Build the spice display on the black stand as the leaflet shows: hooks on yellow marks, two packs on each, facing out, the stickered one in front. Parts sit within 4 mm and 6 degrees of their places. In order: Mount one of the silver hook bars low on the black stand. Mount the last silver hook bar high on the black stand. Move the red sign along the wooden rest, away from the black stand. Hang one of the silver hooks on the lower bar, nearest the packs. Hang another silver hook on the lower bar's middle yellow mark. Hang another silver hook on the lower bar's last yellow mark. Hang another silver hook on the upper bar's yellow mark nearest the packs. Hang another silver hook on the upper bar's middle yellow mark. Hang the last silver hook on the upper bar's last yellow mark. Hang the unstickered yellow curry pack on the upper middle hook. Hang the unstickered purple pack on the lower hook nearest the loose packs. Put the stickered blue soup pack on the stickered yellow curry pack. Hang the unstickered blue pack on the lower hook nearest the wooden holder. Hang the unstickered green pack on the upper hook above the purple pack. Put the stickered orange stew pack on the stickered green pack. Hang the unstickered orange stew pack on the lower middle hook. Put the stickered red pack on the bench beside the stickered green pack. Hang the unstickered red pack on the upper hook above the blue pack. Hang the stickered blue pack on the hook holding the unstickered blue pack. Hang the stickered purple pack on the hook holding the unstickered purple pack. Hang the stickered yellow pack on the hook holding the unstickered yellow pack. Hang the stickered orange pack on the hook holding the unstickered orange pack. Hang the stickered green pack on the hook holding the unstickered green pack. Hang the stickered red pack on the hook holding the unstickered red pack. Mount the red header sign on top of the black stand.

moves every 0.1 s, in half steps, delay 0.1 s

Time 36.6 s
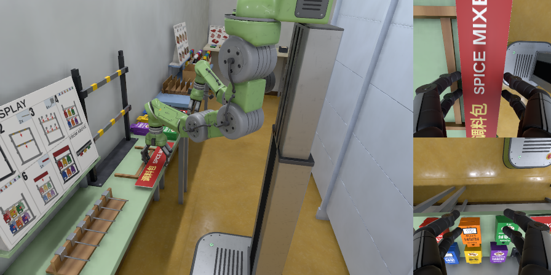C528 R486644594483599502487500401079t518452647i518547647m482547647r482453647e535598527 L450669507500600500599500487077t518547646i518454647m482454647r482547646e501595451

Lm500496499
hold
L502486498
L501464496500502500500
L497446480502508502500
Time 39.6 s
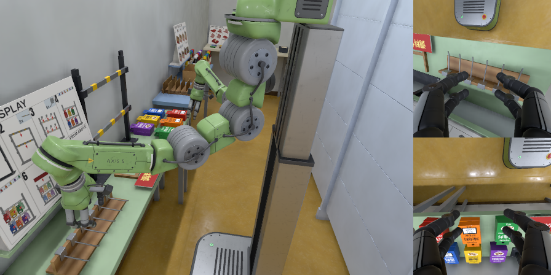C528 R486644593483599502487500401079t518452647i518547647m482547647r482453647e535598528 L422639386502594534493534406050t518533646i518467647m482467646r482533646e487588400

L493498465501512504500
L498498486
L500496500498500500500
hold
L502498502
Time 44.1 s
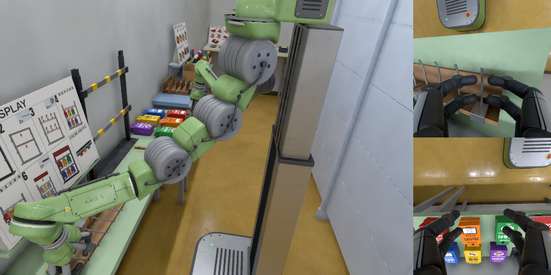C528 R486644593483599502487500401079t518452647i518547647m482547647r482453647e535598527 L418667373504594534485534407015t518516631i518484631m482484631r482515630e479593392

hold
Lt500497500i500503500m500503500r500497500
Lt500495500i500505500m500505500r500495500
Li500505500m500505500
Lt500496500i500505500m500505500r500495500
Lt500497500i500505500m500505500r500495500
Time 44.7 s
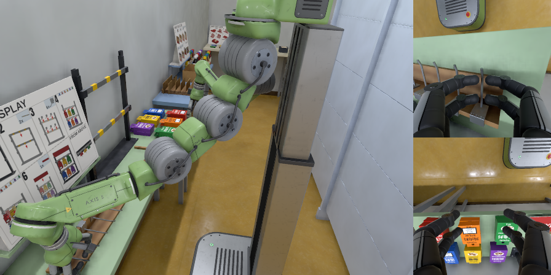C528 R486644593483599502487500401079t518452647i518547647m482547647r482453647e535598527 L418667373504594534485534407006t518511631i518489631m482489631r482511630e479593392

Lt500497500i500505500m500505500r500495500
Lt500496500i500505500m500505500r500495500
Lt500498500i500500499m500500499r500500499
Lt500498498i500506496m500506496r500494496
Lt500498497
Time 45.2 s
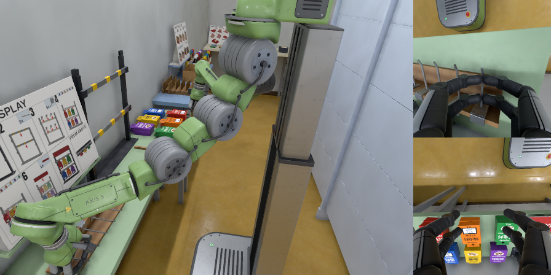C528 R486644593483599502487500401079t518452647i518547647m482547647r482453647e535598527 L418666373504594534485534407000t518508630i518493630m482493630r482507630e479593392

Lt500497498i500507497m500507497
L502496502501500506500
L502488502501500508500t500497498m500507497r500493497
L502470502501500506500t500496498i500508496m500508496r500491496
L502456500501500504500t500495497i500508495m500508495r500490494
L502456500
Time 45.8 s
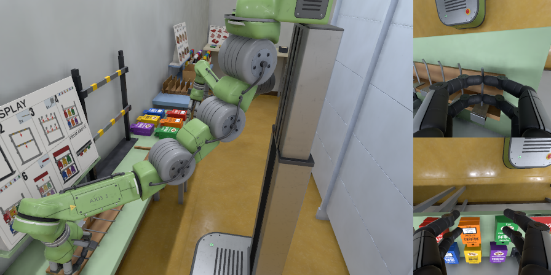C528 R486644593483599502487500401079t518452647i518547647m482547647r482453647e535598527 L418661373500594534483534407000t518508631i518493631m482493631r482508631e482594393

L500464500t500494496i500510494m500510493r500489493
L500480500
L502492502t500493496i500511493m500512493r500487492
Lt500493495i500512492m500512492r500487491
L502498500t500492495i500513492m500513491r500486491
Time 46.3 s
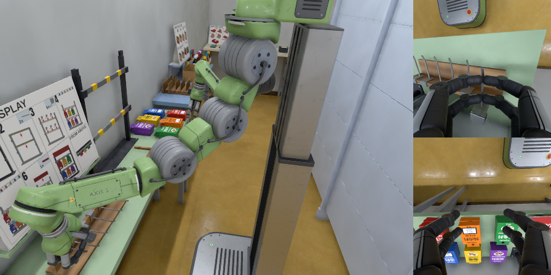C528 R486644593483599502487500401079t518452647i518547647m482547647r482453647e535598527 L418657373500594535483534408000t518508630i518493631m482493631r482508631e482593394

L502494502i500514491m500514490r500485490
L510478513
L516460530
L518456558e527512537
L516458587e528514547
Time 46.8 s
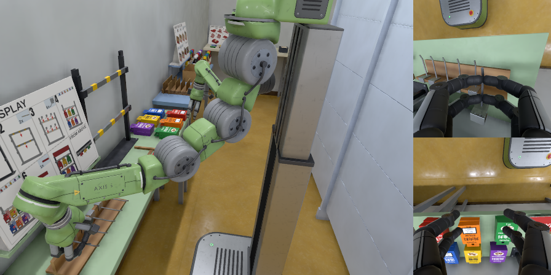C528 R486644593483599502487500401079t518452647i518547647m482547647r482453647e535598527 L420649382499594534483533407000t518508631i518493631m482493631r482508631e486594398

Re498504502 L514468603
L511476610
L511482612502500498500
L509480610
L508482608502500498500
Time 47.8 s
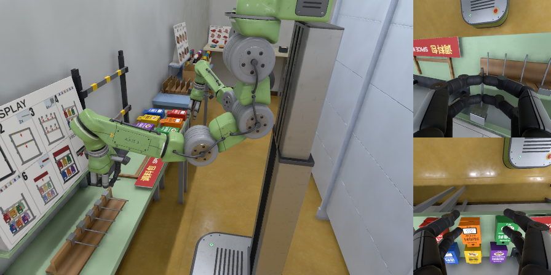C528 R486644594483599502487500401079t518452647i518547647m482547647r482453647e535599528 L425639436500594533484533407000t518508631i518493631m482493631r482508631e500596421

L509480610e502500528
L509480610e500500528
L508480608e496496529
L508480608e492492529
L510482608e488492532
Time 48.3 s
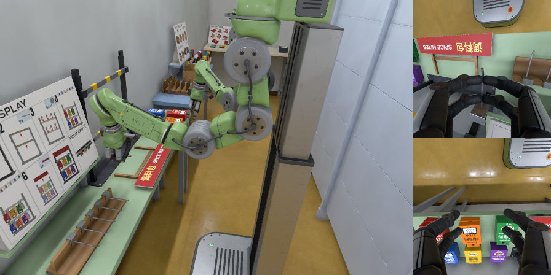C528 R486644594483599502487500401079t518452647i518547647m482547647r482453647e535599528 L427634465501594533485533407000t518508631i518493631m482493631r482508631e499595429

L510480608e486492534
L508478608502500500500e483490539
L510480608502498500500e479486541
L510480608e480484545
Re500498500 L510480606502500500500e476484548
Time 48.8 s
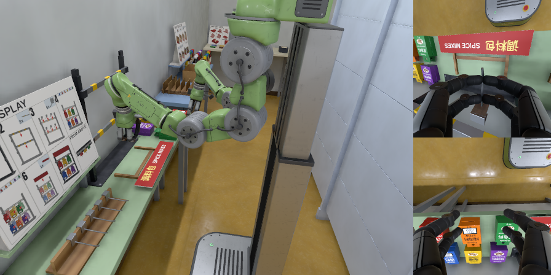C528 R486644594483599502487500401079t518452647i518547647m482547647r482453647e535599528 L429629495501594533486533407000t518508631i518493631m482493631r482508631e494591439

L508480606502500500500
L502480607
L494482606502498500500
L485484603
L473488598
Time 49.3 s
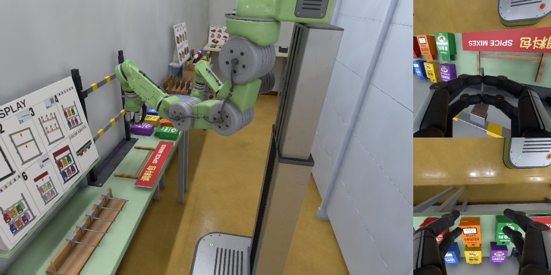C528 R486644594483599502487500401079t518452647i518547647m482547647r482453647e535599528 L428625524502594533487533407000t518508631i518493631m482493631r482508631e485583455

L464492590
L465492567
L471494542
L484496516
hold
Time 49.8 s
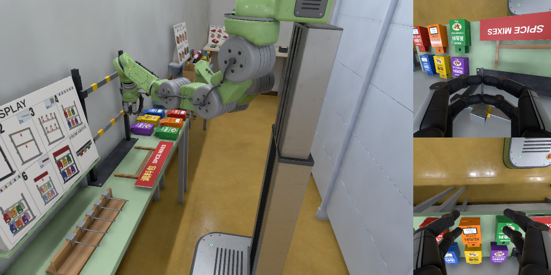C528 R486644594483599502487500401079t518452647i518547647m482547647r482453647e535599527 L420624540502594534487534407000t518508631i518493631m482493631r482508631e476573467

hold
L501500496
L500500498
L492500499
L483500496500498502500
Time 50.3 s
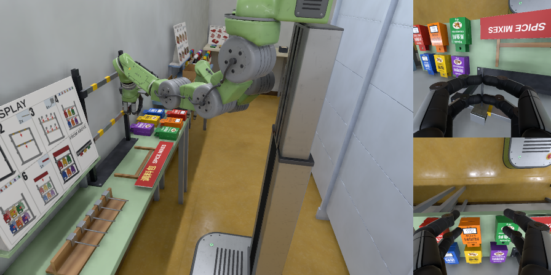C528 R486644594483599502487500401079t518452647i518547647m482547647r482453647e535599527 L419624540502594534487534407000t518508631i518493631m482493631r482508631e476573467

L483500496
L488500498
L492500499
hold
L498502498
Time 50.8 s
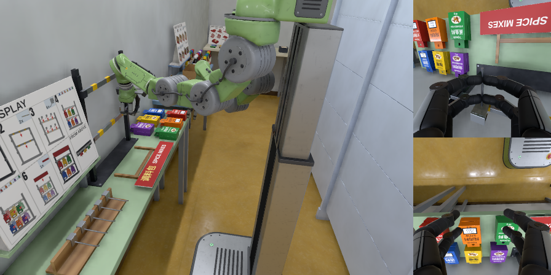C528 R486644594483599502487500401079t518452647i518547647m482547647r482453647e535599527 L416624540501594534487534407000t518508631i518493631m482493631r482508631e474571468

L498508498
L497514496
L499518496
L499518496
L499518496
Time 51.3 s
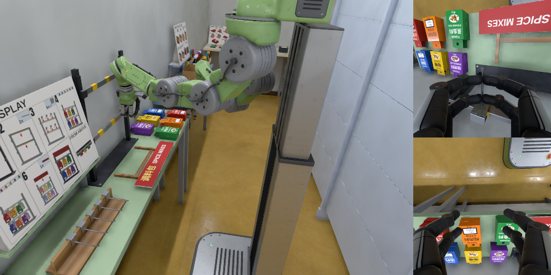C528 R486644594483599502487500401079t518452647i518547647m482547647r482453647e535599528 L416628540501594534487534407000t518508631i518493631m482493631r482508631e474573468

L500514498
L500510498
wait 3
L499500496
Lt500494496i500511493m500511493r500487491
Lt500498499i500504498m500504498r500495498
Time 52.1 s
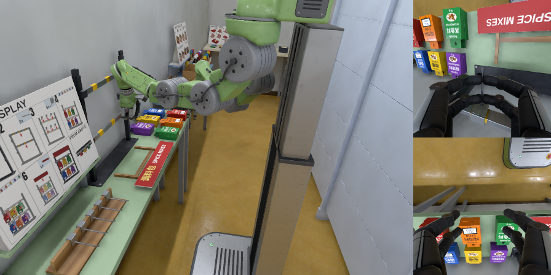C528 R486644594483599502487500401079t518452647i518547647m482547647r482453647e535599528 L416630540500594534487534407000t518508631i518493631m482493631r482508631e474573468

Lt500501500i500499500m500499500r500501500
L499500496t500502500
Lt500502500i500498500m500498500r500502500
L501500496498500498500t500503500i500497500m500497500r500503500
Lt500506500i500493500m500493500r500506500
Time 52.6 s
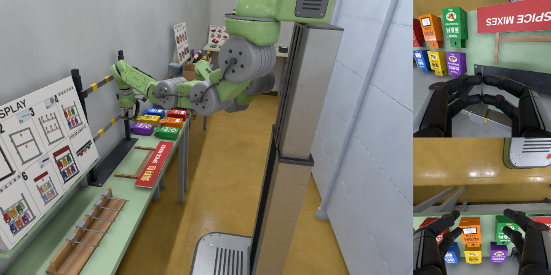C528 R486644594483599502487500401079t518452647i518547647m482547647r482453647e535599528 L416630540501594534487534407002t518510631i518492631m482491631r482509631e474573468

L504498497500500500500i500493500m500491500r500506500
Lm500494500
L502498498m500498500
hold
hold
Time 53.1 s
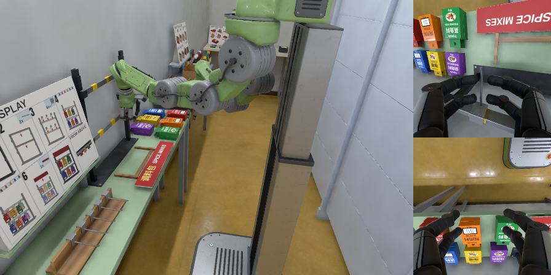C528 R486644594483599502487500401079t518452647i518547647m482547647r482453647e535599527 L416630539501594534487533407015t518515631i518485631m482484631r482515631e474573468

L503494496
L510476487
L519462473
L540468450
L561486427500502498500
L569500412
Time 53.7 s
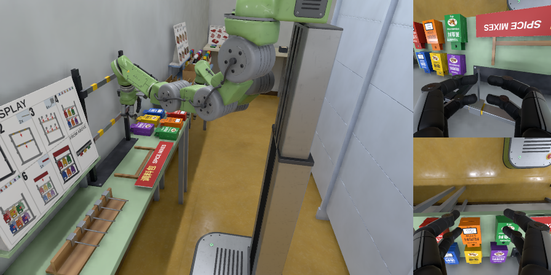C528 R486644594483599502487500401079t518452647i518547647m482547647r482453647e535599527 L424625530501594534487534407015t518515631i518485631m482484631r482515631e482580460

Re498498502 L564504407e556552436
L549510399499502496500e552544437
L530514393e540532438
L511516390e531524443
L497518389498502498500
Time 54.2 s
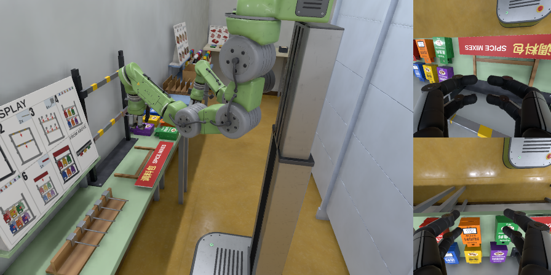C528 R486644594483599502487500401079t518452647i518547647m482547647r482453647e535598528 L434627506502594534487534407015t518515631i518485631m482484631r482515631e495591442

L491518388498502498500
L489518388
L491518386
L491516388
L489518388
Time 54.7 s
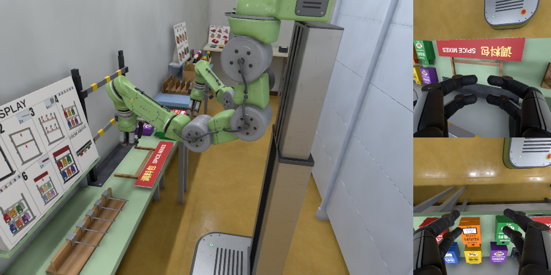C528 R486644594483599502487500401079t518452647i518547647m482547647r482453647e535598527 L432631477502594534486534407015t518515631i518485631m482484631r482515631e501594431

L489516388
L489516388
L489518388498502498500
L489518388
Re500498500 L489518390e488508473
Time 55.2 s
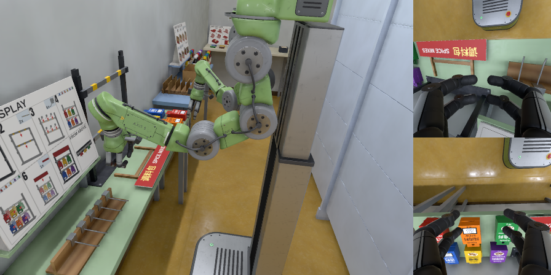C528 R486644594483599502487500401079t518452647i518547647m482547647r482453647e535598527 L428636448504594534486534407015t518515631i518485631m482484631r482515631e501595423

L491518390
L489516390
L489516390
L489516388
L489516390
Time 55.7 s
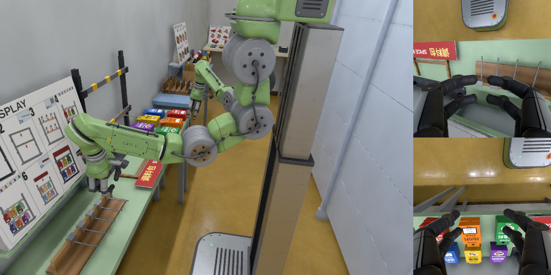C528 R486644594483599502487500401079t518452647i518547647m482547647r482453647e535598527 L425641419504594534486534407015t518515631i518485631m482484631r482515631e496595414

L489516390
L489518390498500500500
L490522392
L487534403
L483548420
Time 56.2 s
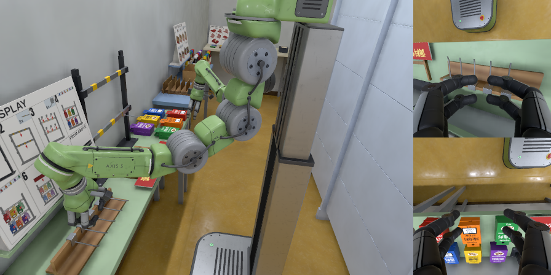C528 R486644594483599502487500401079t518452647i518547647m482547647r482453647e535598527 L422647390504594534486535407015t518515631i518485631m482484631r482515631e487594402

L483550452
L487542480
L496524497
L500508502
hold
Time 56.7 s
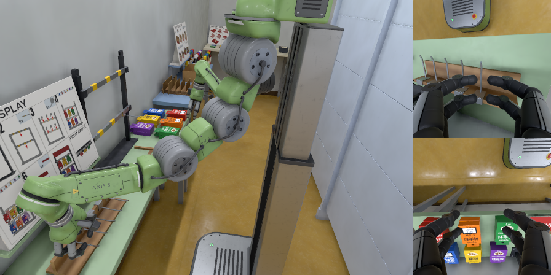C528 R486644593483599502487500401079t518452647i518547647m482547647r482453647e535598527 L419657381504594534486534407015t518515631i518485631m482484631r482515631e483595398

hold
L501512508
L502528514500502500500
L504534516
L504532516500502502500
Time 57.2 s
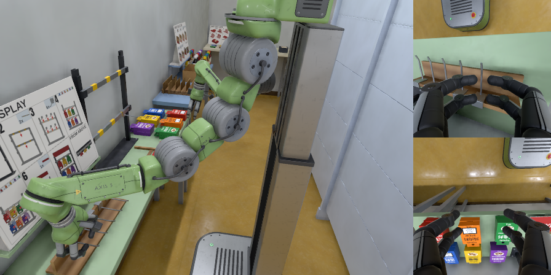C528 R486644593483599502487500401079t518452647i518547647m482547647r482453647e535598527 L419661383505594534485534407015t518515631i518485631m482484631r482515631e484596399

L504528514
L503520510
L503510504
hold
hold
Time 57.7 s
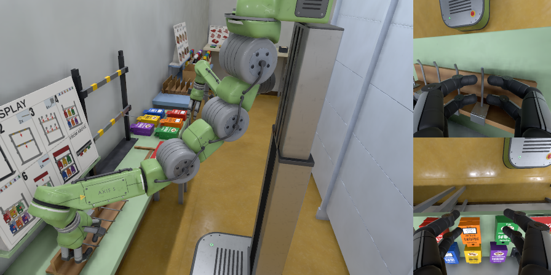C528 R486644593483599502487500401079t518452647i518547647m482547647r482453647e535598527 L419667385504594534484534407015t518515631i518485631m482484631r482515631e485598400

Lt500496500i500504500m500503500r500497500
Lt500494500i500506500m500505500r500494500
Lm500505500
Lt500496500i500506500m500505500r500494500
Lt500497500i500506500m500505500r500494500
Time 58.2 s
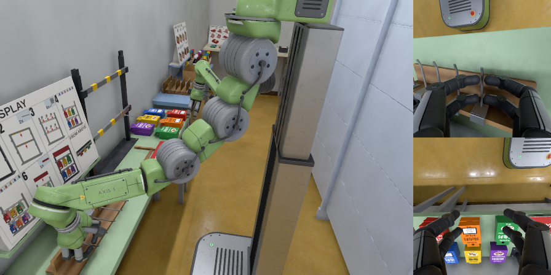C528 R486644593483599502487500401079t518452647i518547647m482547647r482453647e535598527 L419667385504594534484534407003t518509631i518490631m482489631r482509631e485598400

Lt500497500i500506500m500505500r500495500
Lt500496500i500501499m500505500r500499499
L502494502501500504500t500499498i500505496m500504497r500495496
L502488502501500508500t500498497i500507495m500505496r500493495
L502472502
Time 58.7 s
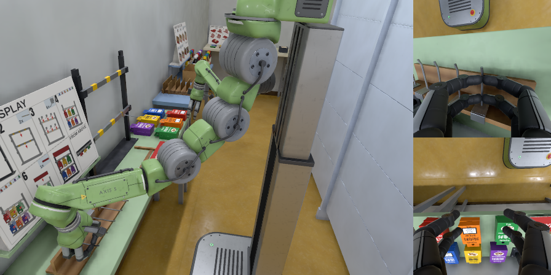C528 R486644593483599502487500401079t518452647i518547647m482547647r482453647e535598527 L419665385501594534483534407000t518508630i518493631m482493631r482508631e486599401

L502458500501500504500m500505496
L502456500t500497498i500507496m500506496r500492495
L502464502t500496498i500508496m500507496r500491495
L500478502t500495497i500509495m500508495r500490494
Lr500489494
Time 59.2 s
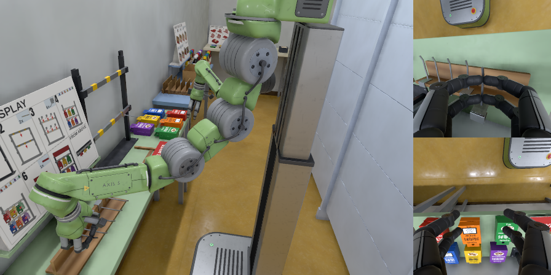C528 R486644594483599502487500401079t518452647i518547647m482547647r482453647e535598527 L419656385500594534483533407000t518508630i518493631m482493631r482508631e487597401

Lt500494496i500510494m500509494r500488493
Li500511493m500510493r500488492
L504496501
L510478511t500493495i500512492m500512492r500486491
L514460526e514502514
L514452557t500492494i500514491m500513491r500485490e520506528
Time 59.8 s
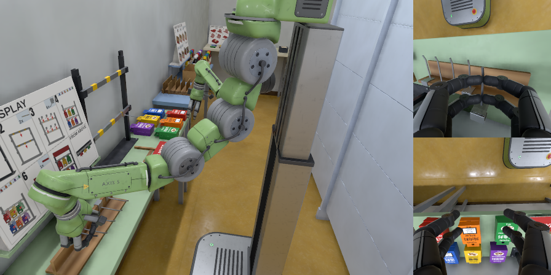C528 R486644593483599502487500401079t518452647i518547647m482547647r482453647e535598527 L420654387500594534483533407000t518508630i518493631m482492631r482508631e489597403

Re498508502 L513454581
L511462597502500498500
L508470606
L506474608
L506476608
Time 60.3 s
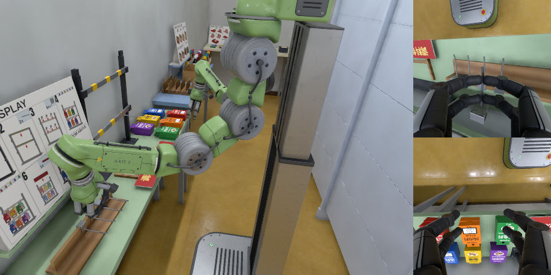C528 R486644594483599502487500401079t518452647i518547647m482547647r482453647e535599528 L423643413500594533483533407000t518508630i518493631m482493631r482508631e496598413

L508476606502498498500
L508474606
L508474606
L506476606
L506476606
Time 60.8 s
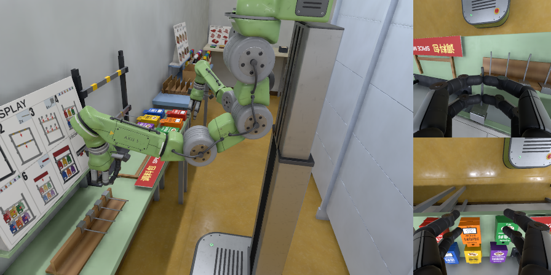C528 R486644594483599502487500401079t518452647i518547647m482547647r482453647e535599528 L424637438501594533485533407000t518508630i518493631m482493631r482508631e499596422

L506474604e496496529
L508474604502498498500e492496529
L508474604e488492532
L506474606e486488532
L506476606e484486534
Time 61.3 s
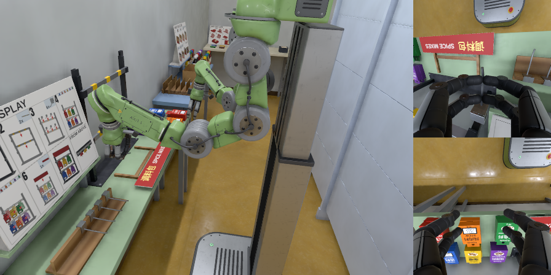C528 R486644594483599502487500401079t518452647i518547647m482547647r482453647e535599528 L426631466501594533486533407000t518508630i518493631m482493631r482508631e496594430

L506476604e481486539
L502476603502498500500e475484542
L493478602e468480547
Re500498500 L483480601502500500500e459478552
L471486597
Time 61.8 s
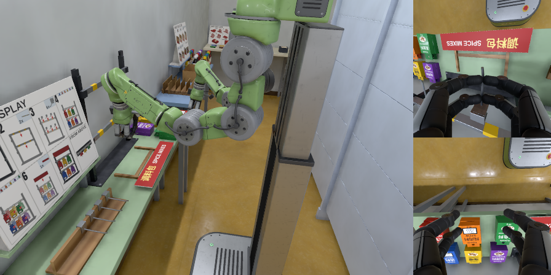C528 R486644594483599502487500401079t518452647i518547647m482547647r482453647e535599528 L425625495502594533487533407000t518508630i518493631m482493631r482508631e488589442

L463488588
L464492565
L473496542t500492495i500514492m500514490r500484489
L486498518
L496496503
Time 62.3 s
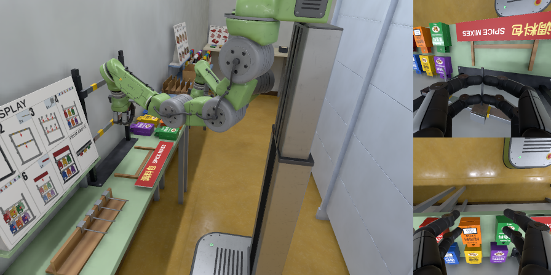C528 R486644594483599502487500401079t518452647i518547647m482547647r482453647e535599527 L417624513502594533487533407000t518508630i518493631m482493630r482508631e479582452

hold
hold
hold
hold
L499500496
L499500494
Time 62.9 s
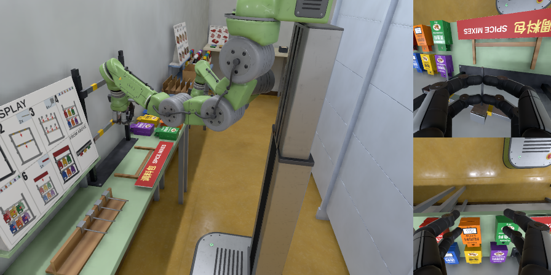C528 R486644594483599502487500401079t518452647i518547647m482547647r482453647e535599528 L417624513502594534486534407000t518508630i518493631m482493630r482508631e479583452

hold
hold
hold
L494498499500496500500
L488496498
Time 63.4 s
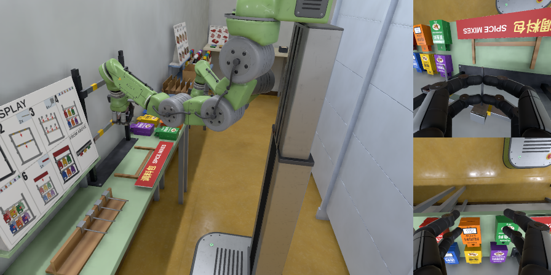C528 R486644594483599502487500401079t518452647i518547647m482547647r482453647e535599528 L416624513501594534487534407000t518508630i518493631m482493630r482508631e479582452

L485498496
L488498498
L492500499
L498500498
R502498498 L500502498502498502500
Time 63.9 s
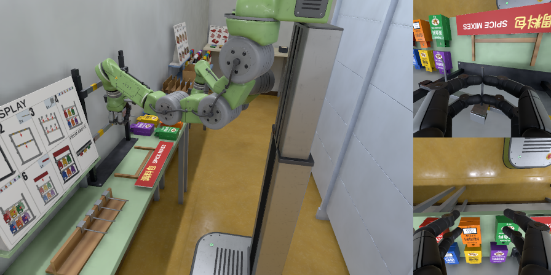C528 R486644594483599502487500401079t518452647i518547647m482547647r482453647e535599527 L413624513501594534488533407000t518508630i518493631m482493630r482508631e477581453

L502506498
L502514498500500500500
L502520498
L500518498
L502516498
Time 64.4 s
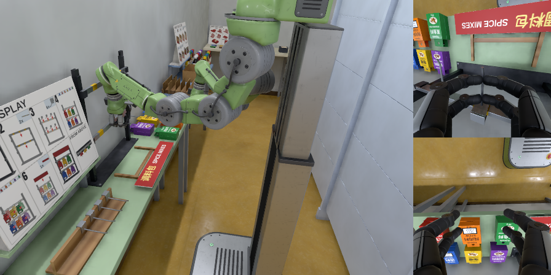C528 R486644594483599502487500401079t518452647i518547647m482547647r482453647e535599528 L413628513501594534488534407000t518508631i518493631m482493630r482508631e477583452

L502512498
L502508498
hold
hold
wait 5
L504498497t500496497i500507496m500507496r500491495
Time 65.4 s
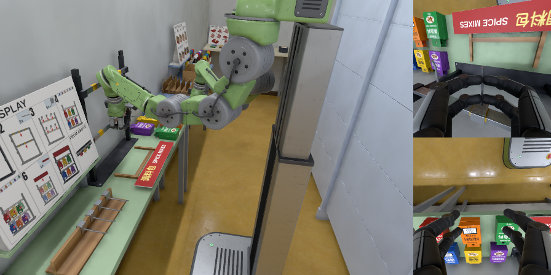C528 R486644594483599502487500401079t518452647i518547647m482547647r482453647e535599528 L413630513501594534488534407000t518508631i518493631m482493630r482508631e477584452

Lt500501500i500501500m500501500r500499500
Li500499500m500499500r500501500
Lt500502500i500498500m500498500r500502500
Lt500503500i500497500m500497500r500503500
Lt500503500i500496500m500496500r500504500
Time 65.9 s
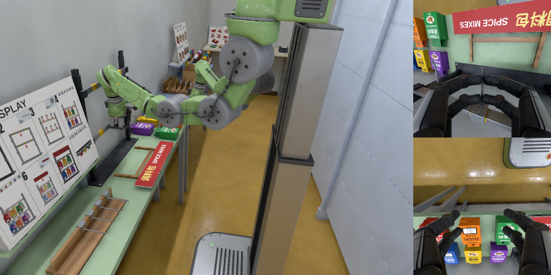C528 R486644594483599502487500401079t518452647i518547647m482547647r482453647e535599528 L413630513501594534488534407002t518510631i518492631m482491631r482509631e478584452

Lt500506500i500492500m500494500r500507500
hold
Lt500503500m500496500
hold
Lr500500499
Li500500499
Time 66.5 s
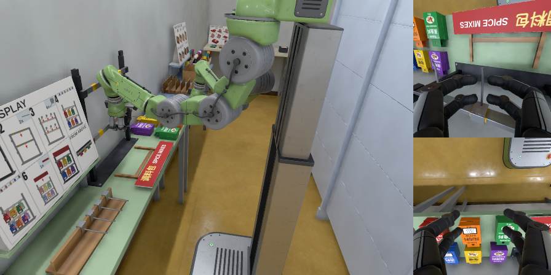C528 R486644594483599502487500401079t518452647i518547647m482547647r482453647e535599528 L413630513501594534488534407016t518516631i518484631m482485631r482516631e478584452

L505488491
L511468480
L527462462
L551476441
L566494423500502498500
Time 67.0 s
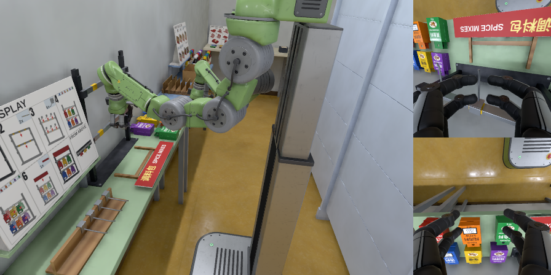C528 R486644594483599502487500401079t518452647i518547647m482547647r482453647e535599528 L418624506500594534488534407015t518515631i518484630m482484631r482515630e483586447

L569504412500504498500
L558510405
L541514400
Re500498500 L522520396499502496500e535520457
L506524394e523516463
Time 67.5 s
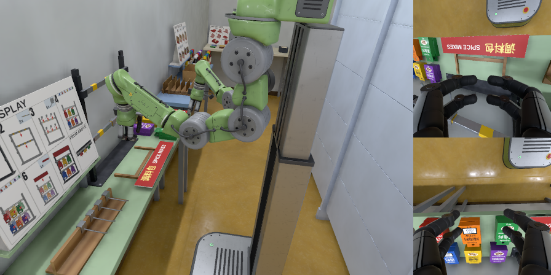C528 R486644594483599502487500401079t518452647i518547647m482547647r482453647e535599528 L431628478501594535487535407015t518515631i518484630m482484631r482515630e498593433

L498526391e516510466
L493524390498502498500e512508468
Re500500500 L494524392e504510471
L494524392
L492526392
